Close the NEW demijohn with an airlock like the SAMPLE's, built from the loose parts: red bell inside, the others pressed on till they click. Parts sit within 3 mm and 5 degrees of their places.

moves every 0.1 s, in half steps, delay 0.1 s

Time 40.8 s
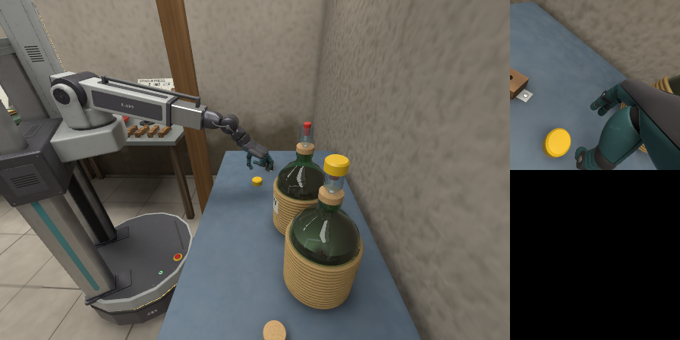C533 R501632458500600500598500482061t515510622i524586623m506586623r492531578l482532570e450575460

R493530514
R500510504500498502500
R502500500
R502498500500500500500
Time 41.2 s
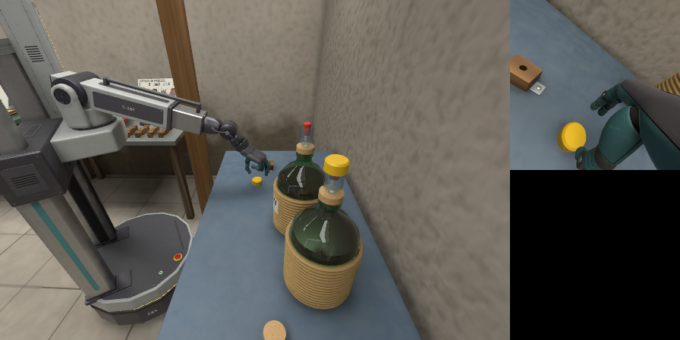C533 R499638460500600500599500483061t515510622i524586623m506586623r492531578l482532570e448581463

hold
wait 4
R500502498
hold
hold
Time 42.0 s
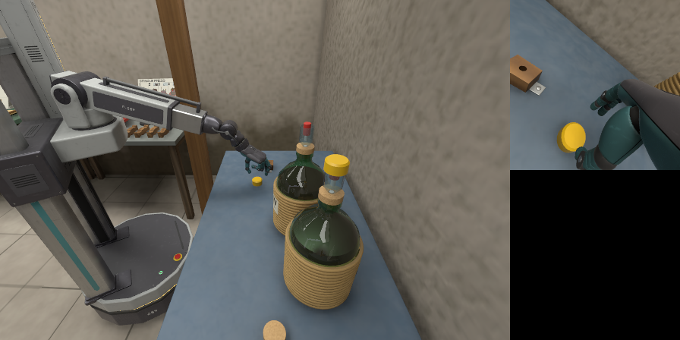C533 R499638460500600500598500483061t515510622i524586623m506586623r492531578l482532570e448581463

hold
R498518504t500502500i500498500m500497500
R496534508i499500500m500498500r500500499
R496540508t501509499i499496500m500495499r500499497l501500499
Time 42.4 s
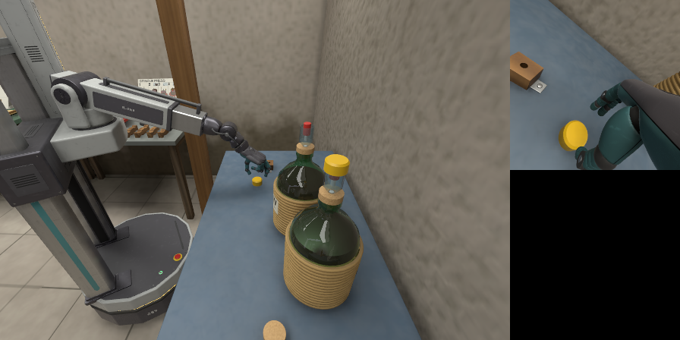C533 R499641460500600500598500483059t515511622i524585623m506585623r492531578l482532570e448583463

R496540504t500501500i500499500m500498500r500500499l500501501
R498536502t500502500i500497500m500497500
R500532502t500498501i500501500m500499501
R502518500t500507499i500497500m500495499r500499498l501500499
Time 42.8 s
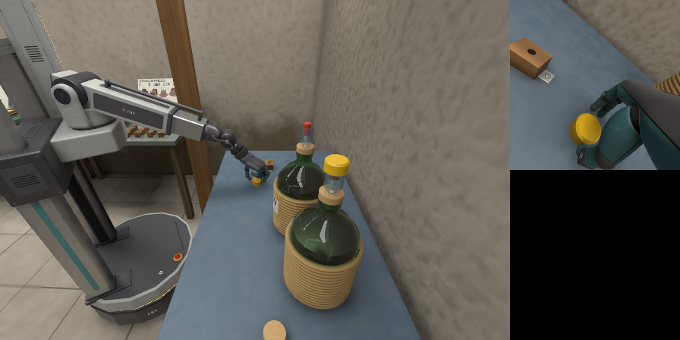C533 R498649461500600500598500483053t515514622i523582623m506581623r492531578l482532570e447590463

R500506500t500501500i500499500m501500500r499500500l500500501
R500502500t500503500i500499500m500498500l501500500
Rt500508499i500497500m500495499r500499496l501499498
Rt500499500i500499500m500497500r501500500l501500501
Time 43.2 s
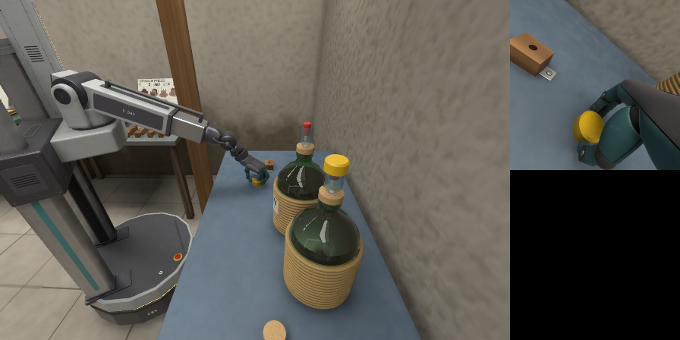C533 R498650461500600500598500483048t515517622i523581623m506579623r491531578l482532570e447592463

Rt500501501i500496500m500496501r500500501
Rt500495501i500494500m500501501l500501502
Ri500491500
Rt500506499i500501500m500496499r500500498l500500499
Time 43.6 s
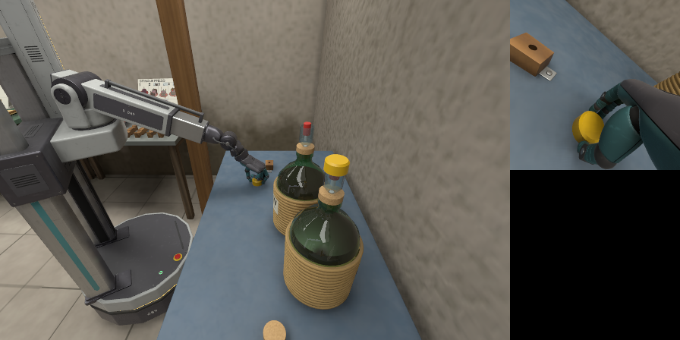C533 R498650461500600500598500483045t515517622i523576623m506577623r491531579l482532570e447592463

Rt501517496i500499499m500490497r500499496l501499497
Rt502525493i499495499m499487496r500499496l502499496
Rt502520495i499491499r500499496l502500496
Rt501521494i499487498m500486496r500499496l502500496
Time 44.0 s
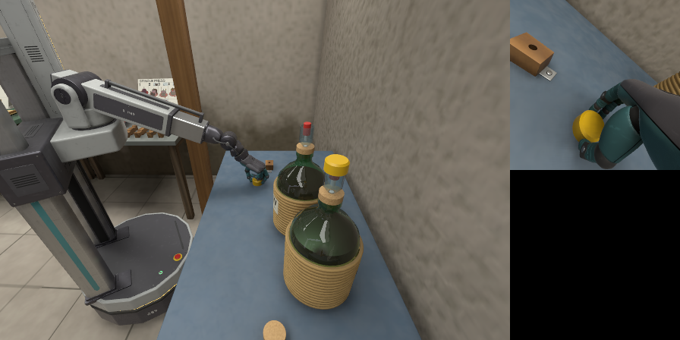C533 R498650461500600500598500483040t516521621i523577623m506575623r491530575l482531567e447592463

Rt501520495r500499496l501500496
Rr500499496l501499496
Rt501522494i499489499r500499496l501500496
R502496500i499490499m499487497r500499496l501500496
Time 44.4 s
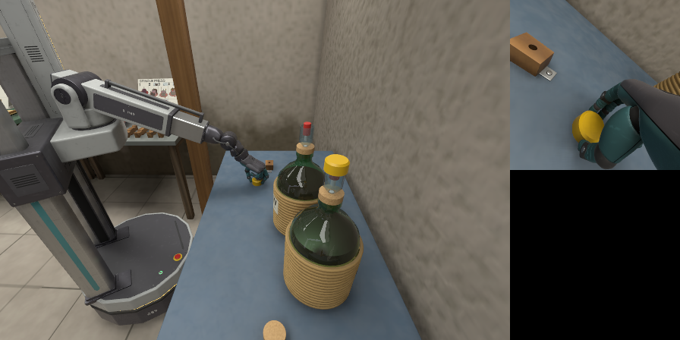C533 R498650461500600500598500483039t515520622i524575623m507573622r492529571l483531562e447592463

R502472498r500499496
R506444492r500500496l500500498
R517420475500502500500
R526410459r500500496l500500499
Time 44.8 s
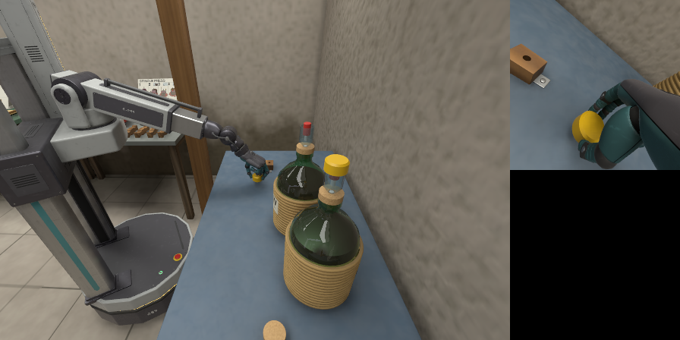C533 R499642460500600500598500482039t515520622i524575623m506573623r492528567l483531558e447586463

R530408449
R533410443500502500500
R533408445
R532404449500504500500
